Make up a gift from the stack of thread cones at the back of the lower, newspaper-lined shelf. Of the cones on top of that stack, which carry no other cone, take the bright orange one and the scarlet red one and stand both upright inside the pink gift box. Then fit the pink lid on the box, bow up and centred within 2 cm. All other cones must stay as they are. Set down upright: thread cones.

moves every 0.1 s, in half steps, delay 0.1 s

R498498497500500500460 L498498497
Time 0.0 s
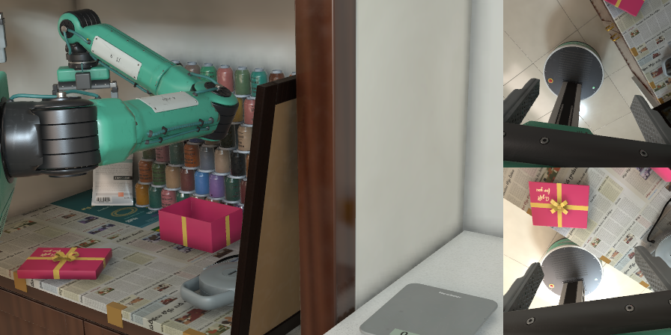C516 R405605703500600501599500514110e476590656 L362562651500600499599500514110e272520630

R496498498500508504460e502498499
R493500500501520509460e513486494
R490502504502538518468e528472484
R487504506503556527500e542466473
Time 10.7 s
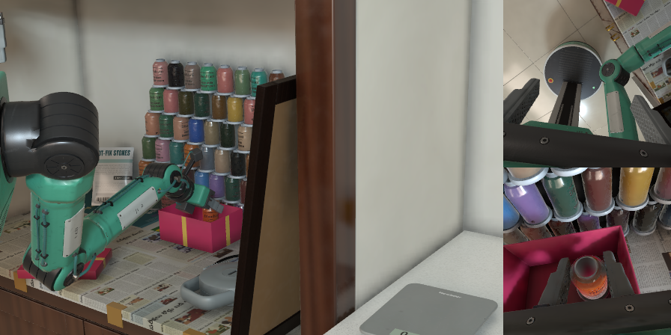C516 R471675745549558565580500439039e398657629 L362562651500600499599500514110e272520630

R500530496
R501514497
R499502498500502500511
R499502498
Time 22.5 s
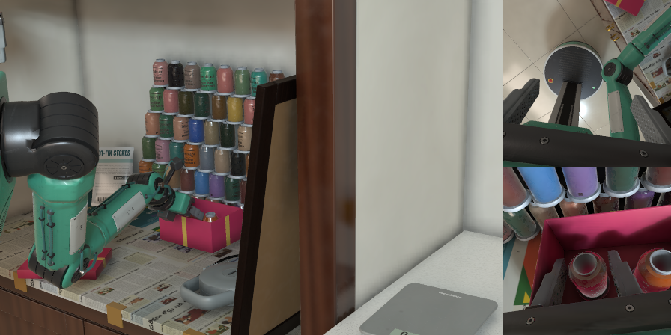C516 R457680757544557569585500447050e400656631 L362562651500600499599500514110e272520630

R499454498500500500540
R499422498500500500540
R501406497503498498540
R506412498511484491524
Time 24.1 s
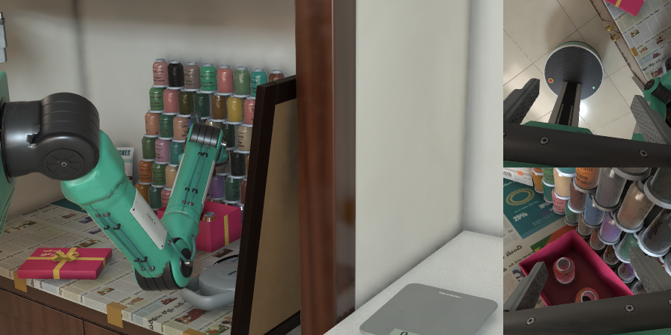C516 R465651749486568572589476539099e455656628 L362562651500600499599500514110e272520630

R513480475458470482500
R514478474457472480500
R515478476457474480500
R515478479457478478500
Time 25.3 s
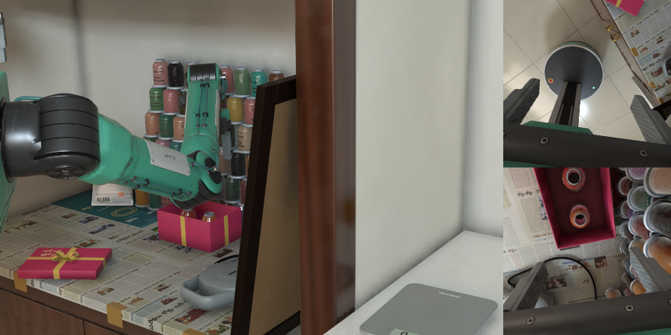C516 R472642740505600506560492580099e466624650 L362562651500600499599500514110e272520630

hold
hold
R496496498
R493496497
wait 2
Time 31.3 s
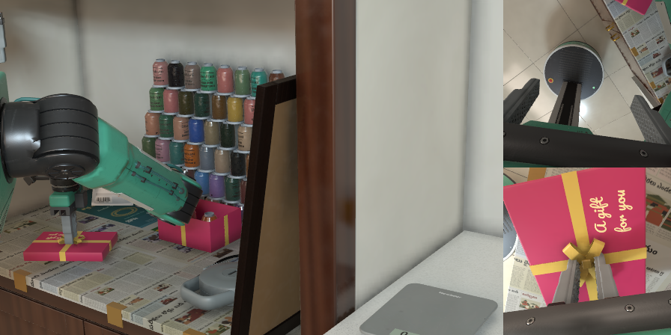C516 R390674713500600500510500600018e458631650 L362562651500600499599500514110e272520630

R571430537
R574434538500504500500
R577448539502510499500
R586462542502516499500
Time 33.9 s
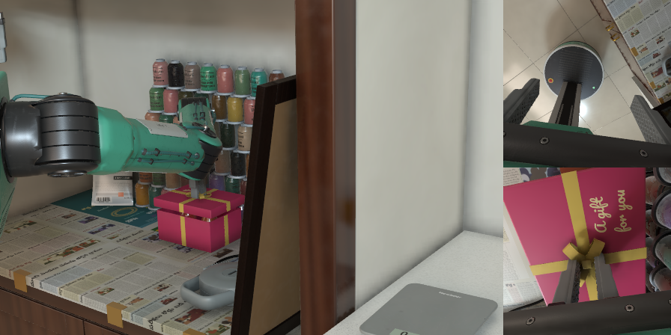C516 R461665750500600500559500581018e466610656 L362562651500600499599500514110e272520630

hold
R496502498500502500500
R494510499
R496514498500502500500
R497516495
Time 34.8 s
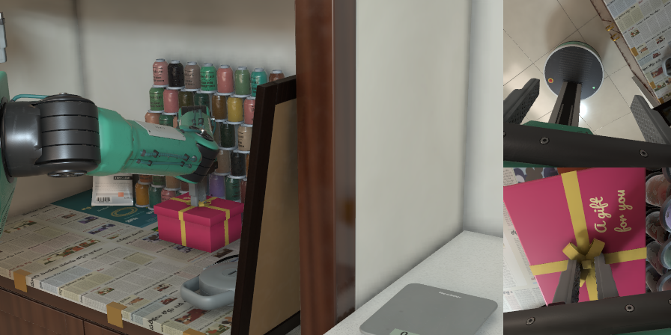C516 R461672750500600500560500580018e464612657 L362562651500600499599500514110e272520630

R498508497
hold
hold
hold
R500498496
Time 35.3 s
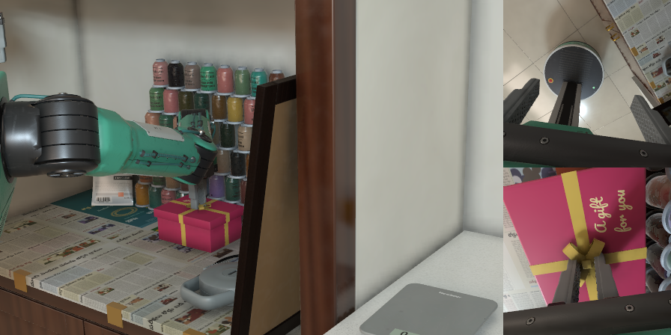C516 R460672750500600501560499580018e464612657 L362562651500600499599500514110e272520630

R500496496498500501518
hold
hold
hold
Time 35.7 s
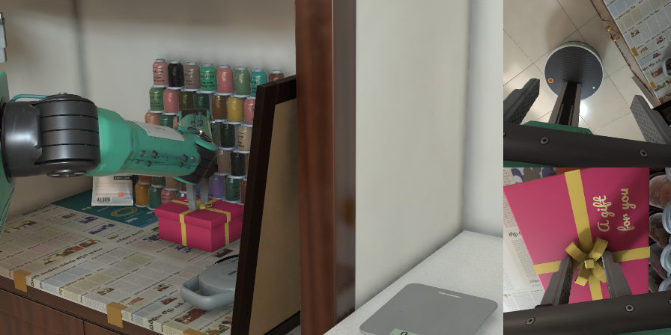C516 R461672750500600500560500580036e463612657 L362562651500600499599500514110e272520630

R498494497
R498478497
R497456495502500499540
R496432490502500499540
R491420487500500500540
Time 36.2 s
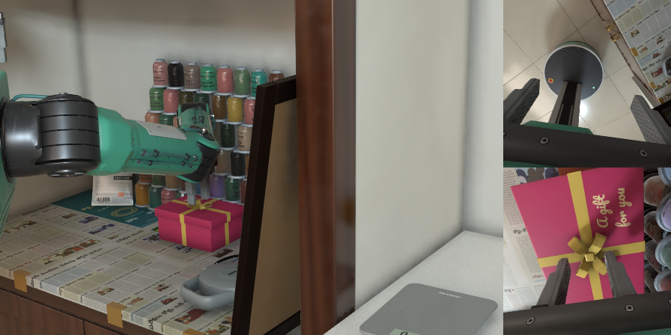C516 R460665750500600500560500580063e467611656 L362562651500600499599500514110e272520630

R477416472500500500540
R462420455500500500529
R456426443e538498478
R455430441e533494481
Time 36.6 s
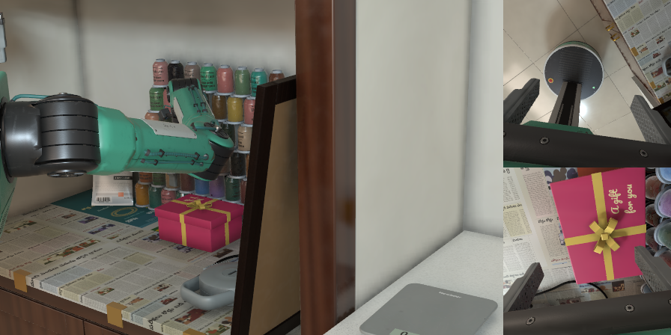C516 R454648742500600501560499580110e475609652 L362562651500600499599500514110e272520630

R461444447
R471462462
R484480479
hold
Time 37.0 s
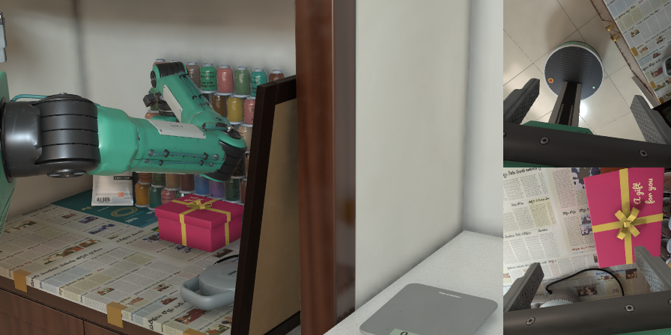C516 R448640734500600501560499580110e479609649 L362562651500600499599500514110e272520630

hold
hold
hold
hold
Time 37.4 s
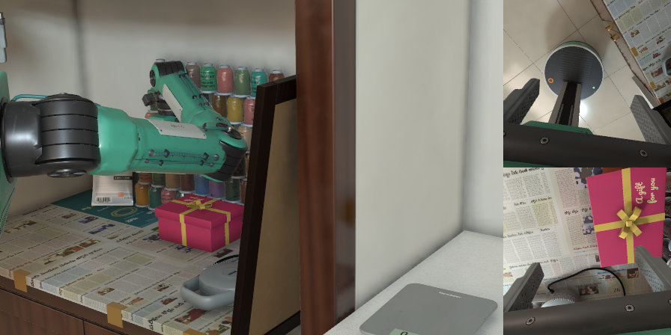C516 R449640734500600500560500580110e479609649 L362562651500600499599500514110e272520630

hold
hold
hold
hold
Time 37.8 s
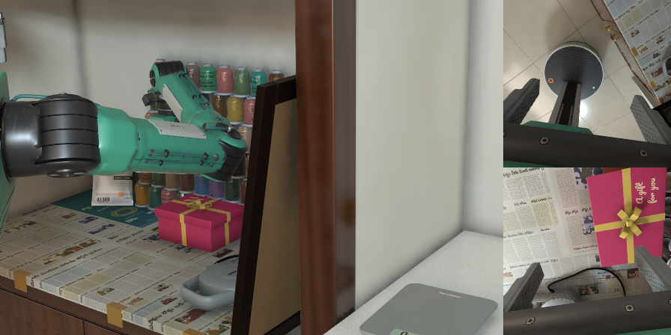C516 R448640734500600500560500580110e479609649 L362562651500600499599500514110e272520630

hold
hold
hold
hold
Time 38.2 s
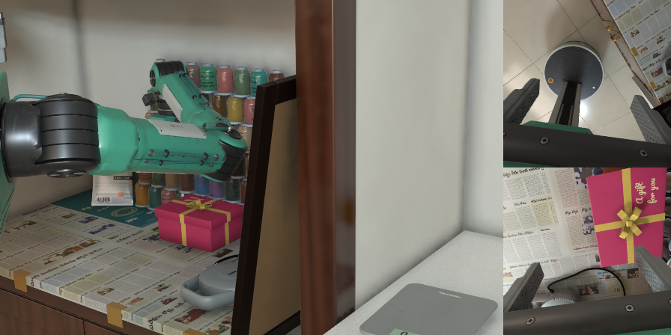C516 R448640734500600500560500580110e479609649 L362562651500600499599500514110e272520630

done
